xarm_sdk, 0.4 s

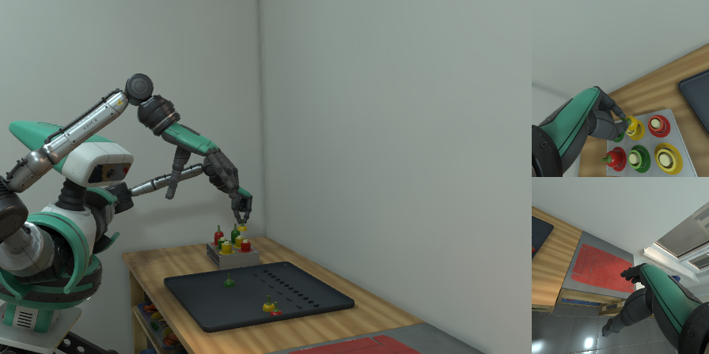R 458 -381 392, 0 0 -100, 100 0 0, 96, tips 15 -12 123, 21 106 124, 4 106 125, -13 107 122, -28 104 102. L 521 569 143, 1 -1 -100, -84 -54 0, 0, tips 15 -37 124, 16 -55 126, 6 -44 68, -10 -41 61, -22 -40 55. Base. Camera 551 -1578 579, 3 99 -13, 100 -3 -3
right.set_servo_cartesian([458.0, -381.5, 391.9, 179.9, 0.0, 90.0])
right.set_gripper_position(850)
right.move_thumb(14.9, -12.0, 123.1)
right.move_index(21.1, 105.6, 124.2)
right.move_middle(4.0, 106.3, 125.3)
right.move_ring(-12.5, 106.7, 121.6)
right.move_little(-28.2, 104.4, 102.2)
left.set_servo_cartesian([520.5, 569.3, 142.8, -179.9, -0.6, -57.5])
left.set_gripper_position(0)
left.move_thumb(15.0, -37.0, 124.3)
left.move_index(16.5, -55.2, 125.7)
left.move_middle(6.1, -43.5, 68.3)
left.move_ring(-10.0, -41.2, 61.2)
left.move_little(-21.7, -40.4, 55.4)
base.move(0.0, 0.0, 0.0)

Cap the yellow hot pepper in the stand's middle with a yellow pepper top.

right.set_servo_cartesian([458.5, -381.9, 391.6, 180.0, 0.0, 90.0])
left.set_servo_cartesian([512.1, 585.2, 132.8, -180.0, -0.1, -55.0])
left.move_thumb(15.1, -40.7, 123.4)
left.move_index(17.0, -51.6, 124.6)
left.move_middle(6.0, -43.5, 68.1)
left.move_ring(-10.0, -41.5, 61.6)
left.move_little(-21.4, -40.4, 55.4)
